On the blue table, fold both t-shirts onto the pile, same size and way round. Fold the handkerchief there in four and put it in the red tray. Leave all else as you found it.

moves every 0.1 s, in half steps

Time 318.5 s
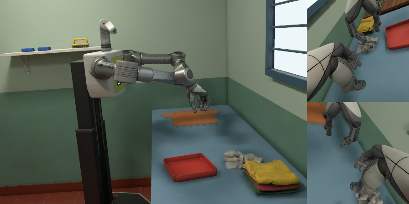C513 R555609657500600499582500558040t514523634i525579635m507579635r488579631e465541590 L557611693500600499433500574040t514477634i524421636m507421635r489421631e542549800

R480514571502506500500 L541514583502486500500e490506566
R480510571502506500500 L541510581500484500500e488504565
R478512573500506500500 L537514578500484500500e486506561
R480510573500506500500 L536512576500484498500e487500553
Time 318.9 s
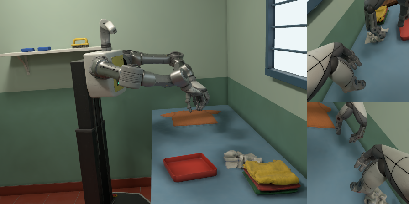C513 R551612672500600500584500554040t514523634i525579635m507579635r488579631e469547593 L566614710500600500425500566040t514477634i524421636m507421635r489421631e539550814

R482510573500506500500 L536512572500484498500e485504553
R480512575500506500500t500501500i500499500m500499500r500499500 L536514572500484500500t500499500i500502500m500502500r500501500e485506545
R479512577500506498500t500503500m500500501r500498500 L536514570502486500500t500497500m500501500r500502500
R481514577500508498500t501508499i500496500m500498500 L534514568502486500500t501491499i500505499m500503499
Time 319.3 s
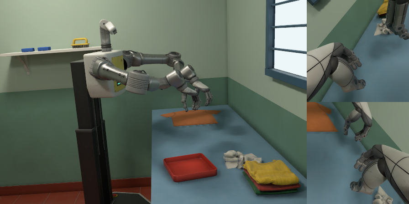C513 R547615688501600500587500550038t514524634i525578635m507578635r488578631e477556599 L573617725500600500418500557037t514476634i524423635m506422635r489422631e535551825

R481514581500508500500t499500500i500501500m500501500 L532514566500488500500t500499500i500501500m500501500
R481514585500506500500t500505499i500496499m500497499 L532514564500488500500
R481514587500506498500t499497500i500501500m500499500e547542555 L532516564500488500500
R479516589502506498500e546540561 L532514564500490500500
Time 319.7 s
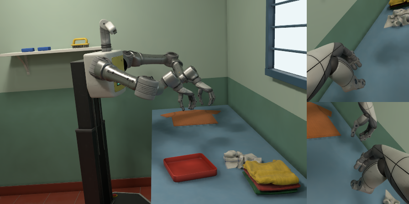C513 R544618706501600500589499545033t515527633i525576635m507576635r488577631e486565609 L581621739500600499413500550035t514475634i524424635m506423635r489423631e531552834

R479518591502508498500e548542569 L530514562500490500500
R480518593500508498500 L530514562502488500500
R480518595500506498500 L530516560502488500500e489498519
R482518595500506498500 L531516558500488500500e487498521
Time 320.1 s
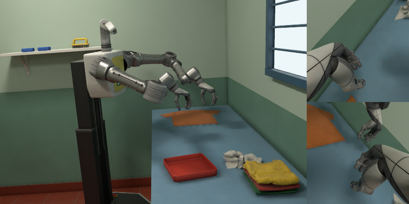C513 R540622726502600500592498540036t514525634i525577635m507577635r488577631e496574625 L588624752499600500409499542035t514475634i524424635m506423635r489423631e527551841

R480522595500506498500 L529516556500488500500e489502517
R480522593502508498500 L527518554500488500500
R480524593502508498500 L527520552500490500500
R483526591500508498500 L527520552502490500500
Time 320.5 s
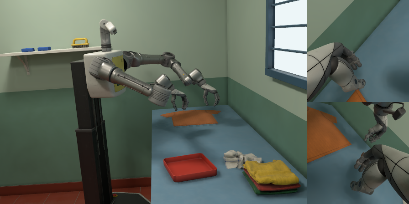C513 R536628746503600501594497534036t514525634i525577635m507577635r488577631e502582645 L594629764498600500406499535035t514475634i524424635m506423635r489423631e524552845

R483526589500506498500e514526593 L525520550502488500500
R483526587502506496500e509522589 L523522547500488500500
R483530583502506496500e503524588 L523526547500488498500
R483532581500508498500e497526586 L521528545500488498500
